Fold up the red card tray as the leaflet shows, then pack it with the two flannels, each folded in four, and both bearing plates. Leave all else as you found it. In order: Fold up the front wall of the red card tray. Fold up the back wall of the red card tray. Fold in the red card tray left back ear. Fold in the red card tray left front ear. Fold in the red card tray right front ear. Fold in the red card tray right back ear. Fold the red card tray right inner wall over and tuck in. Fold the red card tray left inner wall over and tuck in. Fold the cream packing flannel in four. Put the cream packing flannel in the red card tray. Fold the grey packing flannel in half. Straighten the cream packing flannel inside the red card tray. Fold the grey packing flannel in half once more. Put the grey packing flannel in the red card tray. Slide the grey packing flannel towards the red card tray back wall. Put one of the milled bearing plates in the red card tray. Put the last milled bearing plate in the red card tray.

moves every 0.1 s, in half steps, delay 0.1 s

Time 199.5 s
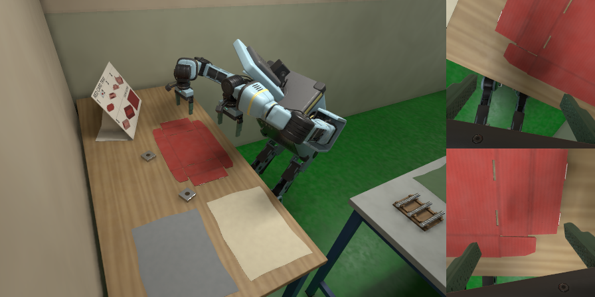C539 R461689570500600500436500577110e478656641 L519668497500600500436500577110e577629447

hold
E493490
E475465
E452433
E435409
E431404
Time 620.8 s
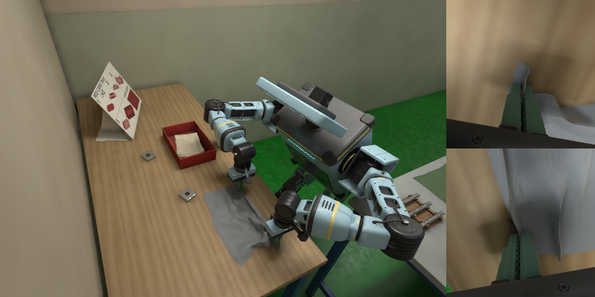C539 R532716450501600500410501456002e502661520 L563716386500600500410500456003e633651353

R500502500500500500510 L500502500500500500510
R503502502500500500507 L504502501500500500507
R507502504500500500513 L508500503500500500516
R509500504 L509500504
R509498504500500500515 L509500504500500500512
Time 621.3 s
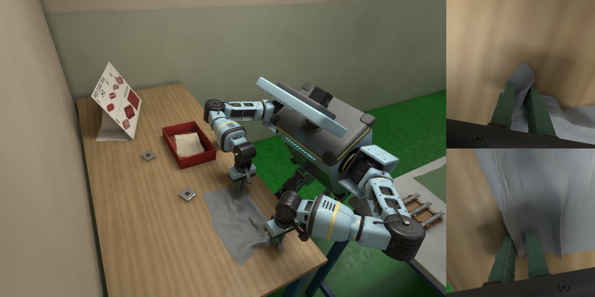C539 R533716450501600500410501456019e502661520 L565717387500600500410500456020e634652352

R509498504 L509500504
R509500504500500500510 L508500505500500500510
R510502507 L508500505
R510502507500500500510 L508500505500500500510
R509502504 L508502505
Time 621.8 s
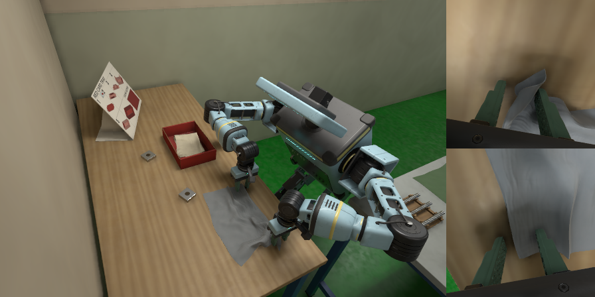C539 R536716452501600500410500456046e502661520 L567717388500600500410500456046e635652352

R509502504 L509502504
R511502505 L511502505
R511502505 L513502506
R513502506 L513502506
R512502508 L511502505
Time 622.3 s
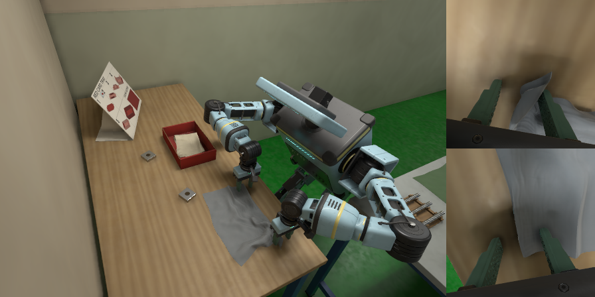C539 R539717453500600500410500456049e502661520 L570717389499600500410500456049e638652352

R513502506 L513502506
R511502505 L513502506
R513504506 L513502506
R513504506 L513502506
R513504506 L513502506501500498500
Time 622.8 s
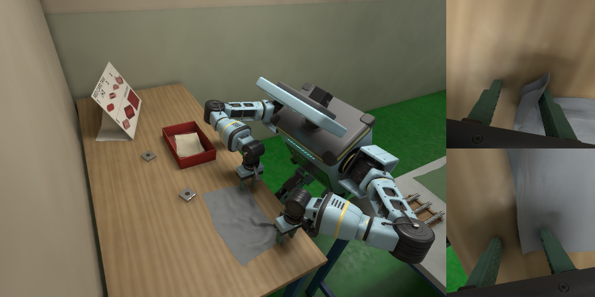C539 R542717455500600500410500456050e502661520 L573717391499600500410499456049e639652351

R512504508 L511502505
R510502507 L508502505
R508502505 L507502504
hold
L502502501
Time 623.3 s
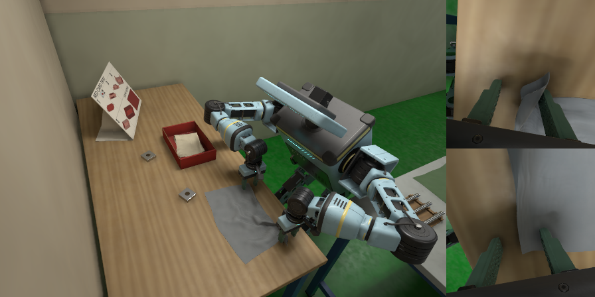C539 R544717456500600500410500456050e502661520 L576717392500600500410500456049e641653351

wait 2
R500494500 L500490500
R500484500 L500478500
R500476500 L498470499
R498472499 L498464499
R498468499 L497460498
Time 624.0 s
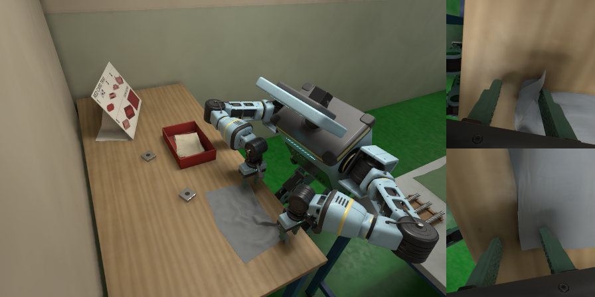C539 R545714456501600500410500456049e503659520 L576712392500600500410500456049e642650351

R497464498 L496460495
R494462498 L491458489
R488462497502498501503 L484456480e496478507
R477462495 L477456470
R470462495500500500500 L473458465
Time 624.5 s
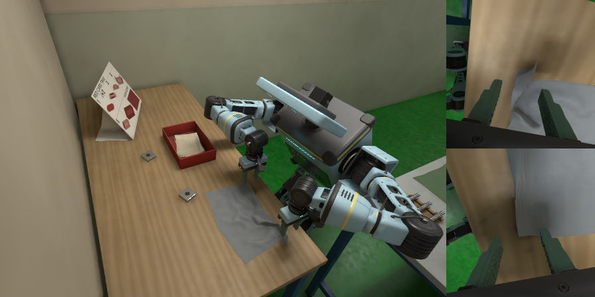C539 R543704455500600500410500456051e503655520 L574702390500600501410500456049e642647352

R464466493 L469464463
R462472492e502482511 L468468462
R463478490 L469474463
R464482489 L468478465
R464488489 L467484466
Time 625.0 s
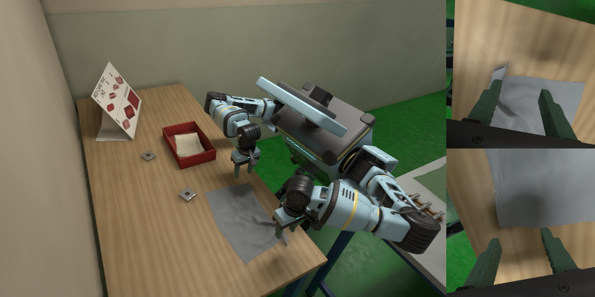C539 R534696454501600500410501456052e503651523 L565692380500600501410500456049e638643353

R464488489 L469484467
R468492491 L472488470
R471494490499500502503 L474492474
R474498492 L477494477
R480498494500500500500 L482496481
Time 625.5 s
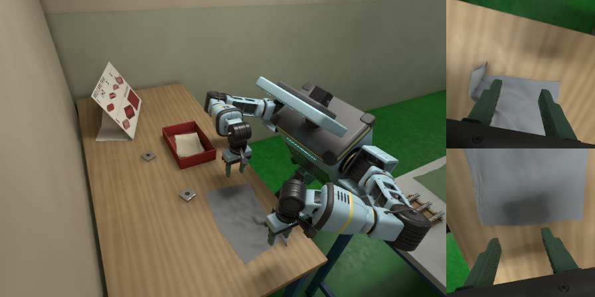C539 R524693451500600500410500456055e503651523 L557688371500600501410500456049e632643355

R488500497
R497500498 L497500498
hold
L500500500
L502502501
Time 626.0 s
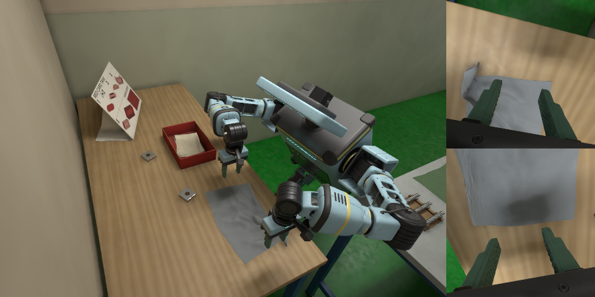C539 R522693450500600500410500456055e503651523 L555687369500600501410500456049e630643355

R503506499 L500506507
R506512499500500500497 L500512514e498492503
R507518497 L502518523498500499500e499498502
R507522497 L500520529e494502501
R507526497 L501526532
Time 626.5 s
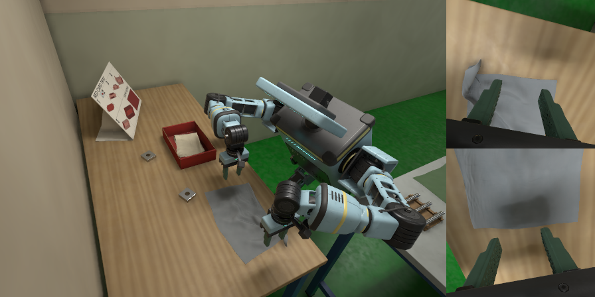C539 R523696450500600500410500456052e503653522 L555691373500600500410500456049e630643356

R509530497500500500497 L501534534
R509534497e498512499 L501540534
R508534496e498512499 L502542533
R507536497e498512499 L504542531
R507536497500500500497e498514499 L505544529
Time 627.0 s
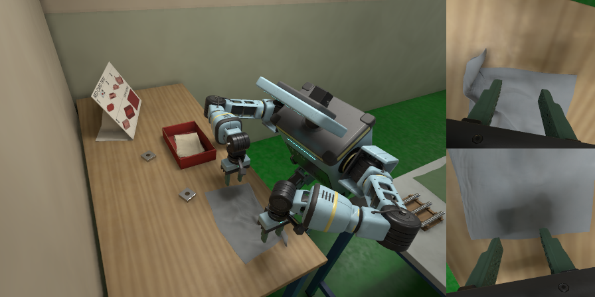C539 R525704449500600500410500456049e503656521 L555701382500600500410500456049e628645355

R505532496e498516499 L503542524
R506532499 L503542521
R503530499 L503540517
R503524499 L501534513
R503520499 L502530508
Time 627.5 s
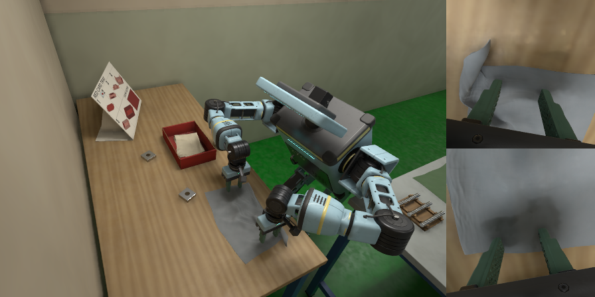C539 R526714448500600500410500456046e502661520 L556713388501600500410500456049e626650355

R501516498 L501522506
L502512504
L502504501500500500497
hold
hold
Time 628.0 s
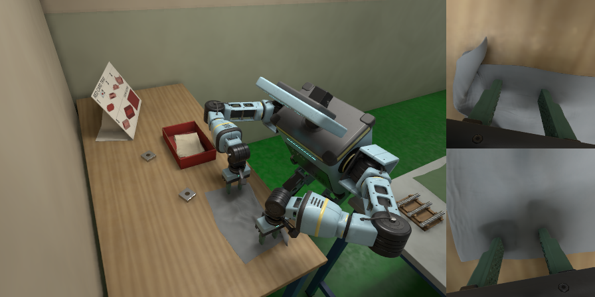C539 R526716448500600500410500456046e502662520 L557716389500600500410500456046e625652355

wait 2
R500502500
R500504500 L500502500
R500506500 L500504500500500500503
R500506500 L500506500
R500506500 L500506500
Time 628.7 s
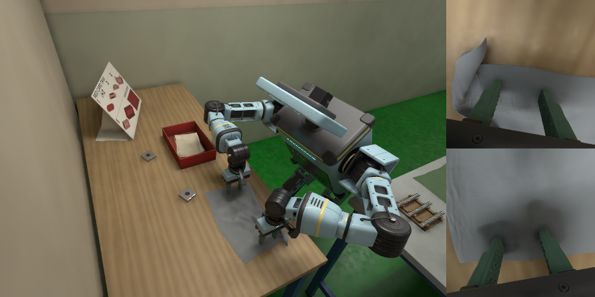C539 R526717448500600500410500456046e502662520 L557717389500600500410500456049e625652355

R500506500 L500506500500500500497
R500506500 L500506500
R500508500
L500506500
hold
R500506500500500500490 L500508500500500500490
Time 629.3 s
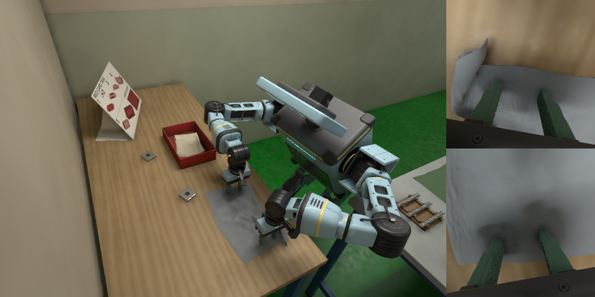C539 R526717448500600500410500456046e502663520 L557717389500600500410500456047e625652355

R500506500500500500490 L500506500500500500490
L500506500501500498504
R500506500500500500504 L500506500
hold
hold
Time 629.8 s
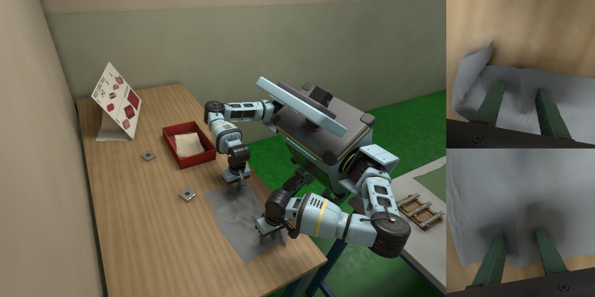C539 R526717448500600500410500456040e502663520 L557717389500600500410500456041e625652355

R499506502500500500490 L500506500500500500490
R499508502500500500490 L500506500500500500490
R500506500500500500490 L500506500500500500490
hold
R498506499500500500490 L500506500501500498490
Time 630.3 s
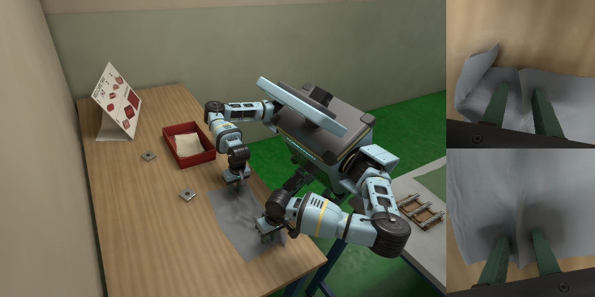C539 R527717448500600500410500456030e502663520 L557717389500600499410499456030e625652355

R498508499500500500490 L500506500501500498490
R498506499500500500503 L500506500500500500503
hold
R499506502500500500490 L501506498500500500490
R499508502500500500490 L501506498501500498490
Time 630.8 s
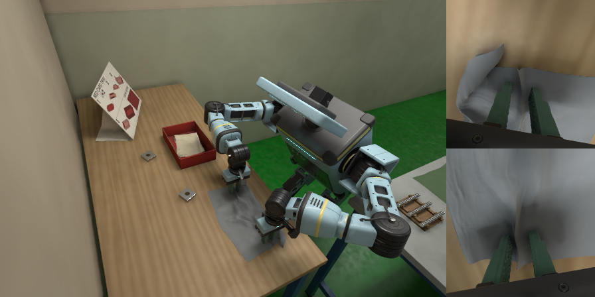C539 R526717448500600500410500456023e502663520 L557717389500600499410500456021e625652355

R500506500500500500490
hold
R500508500500500500494 L500506500500500500493
L500506500500500500493
R497506501500500500504
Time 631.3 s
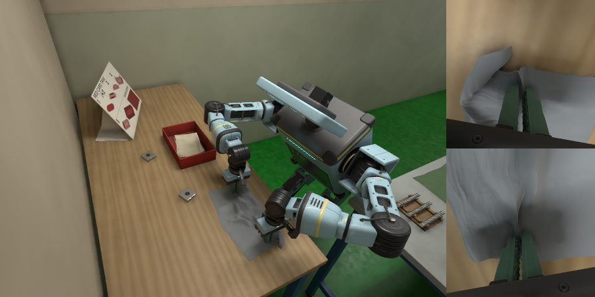C539 R527717448500600500410500456005e502663520 L557717389500600500410500456004e625652355

L498506499500500500505
R500506500500500500495 L498508499500500500495
R500508500 L501506498
hold
hold
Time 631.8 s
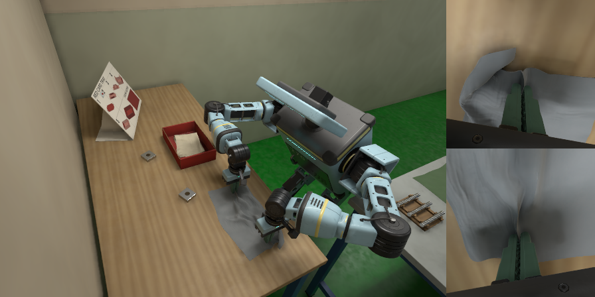C539 R526717448500600500410500456002e502663520 L556717389500600499410499456002e625652355

R498506499
hold
R499506502500500500490
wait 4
R500500500 L500500500
R499494502503500499500 L500494500
R499484502 L501484498
R502476501 L503476499
R502470501 L503470499
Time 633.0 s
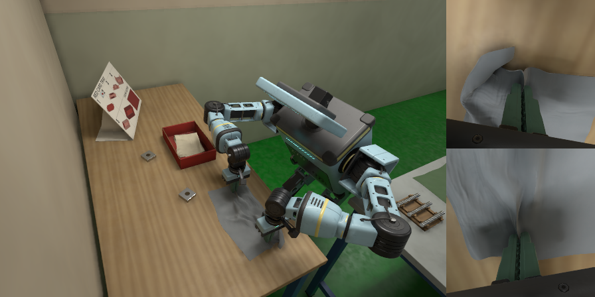C539 R526716448500600500410500456002e502662520 L557716389500600500410500456002e626652355

R502464501 L502464501501500498500
R501460503 L502460501
R501458503 L503456499
R502452504 L504450498
R505448503 L506446499
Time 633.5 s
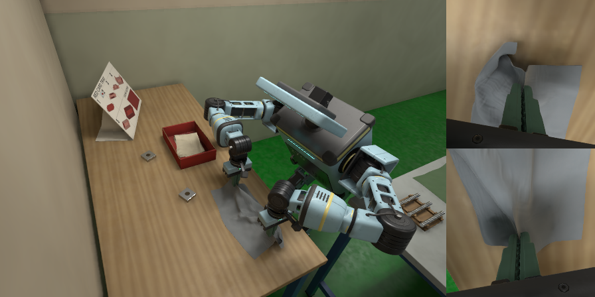C539 R527704449500600500410500456002e503656521 L557704389500600500410500456002e627647355

R502444504e506464499 L506444499e507468507
R502444504 L504444501e504470508
R499444504 L501444498e500478507
R493448500 L493448496e497480508
R475452491 L476452486
